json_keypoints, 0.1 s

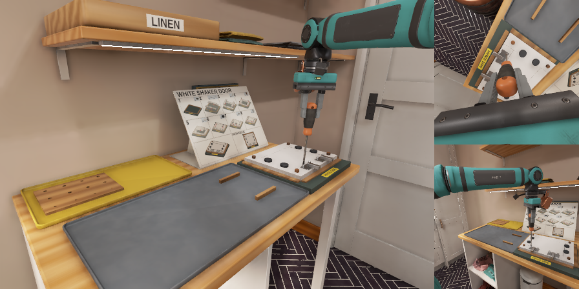R 596 6 217, 0 1 -100, 19 98 1, 31. Base. Camera -92 430 352, 94 -18 -30, -19 -98 1
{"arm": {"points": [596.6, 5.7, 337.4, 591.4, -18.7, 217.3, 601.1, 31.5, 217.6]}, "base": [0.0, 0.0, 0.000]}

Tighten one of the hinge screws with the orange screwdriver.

{"arm": {"points": [596.8, 8.2, 335.0, 578.9, -6.6, 215.1, 613.7, 22.7, 215.0]}, "base": [0.1, -0.1, 0.000]}
